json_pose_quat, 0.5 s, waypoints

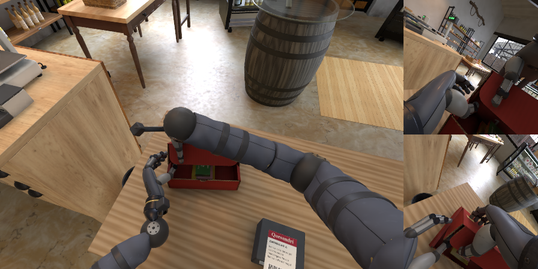R 480 65 952, -13 -1 -99, 99 6 -13, 75, tips 15 1 125, 21 91 125, 4 91 125, -13 86 121, -27 87 110. L 462 107 912, 84 -48 -24, -53 -81 -24, 29, tips 15 -25 124, 21 -69 126, 4 -68 125, -13 -69 121, -28 -71 109. Base. Head 0 52. Camera 125 0 1480, 61 0 -79, 0 -100 0
{"right": {"position": [0.480, 0.065, 0.952], "rotation": [0.044, -0.684, -0.726, 0.047], "gripper": 0.075, "thumb": [0.015, 0.001, 0.125], "index": [0.021, 0.091, 0.125], "middle": [0.004, 0.091, 0.125], "ring": [-0.013, 0.086, 0.121], "little": [-0.027, 0.087, 0.110]}, "left": {"position": [0.462, 0.107, 0.912], "rotation": [0.083, 0.728, -0.297, 0.612], "gripper": 0.029, "thumb": [0.015, -0.025, 0.124], "index": [0.021, -0.069, 0.126], "middle": [0.004, -0.068, 0.125], "ring": [-0.013, -0.069, 0.121], "little": [-0.028, -0.071, 0.109]}, "base": [0.000, 0.000, 0.000], "head": [-0.001, 0.909]}

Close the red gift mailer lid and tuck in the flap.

{"right": {"position": [0.479, 0.065, 0.950], "rotation": [0.046, -0.684, -0.726, 0.050], "gripper": 0.060, "thumb": [0.016, 0.007, 0.126], "index": [0.020, 0.086, 0.126], "middle": [0.004, 0.087, 0.125], "little": [-0.027, 0.088, 0.110]}, "left": {"position": [0.422, 0.143, 0.922], "rotation": [0.099, 0.724, -0.335, 0.595], "gripper": 0.028, "thumb": [0.015, -0.026, 0.124], "index": [0.021, -0.069, 0.125], "ring": [-0.013, -0.068, 0.121]}, "head": [0.002, 0.908]}
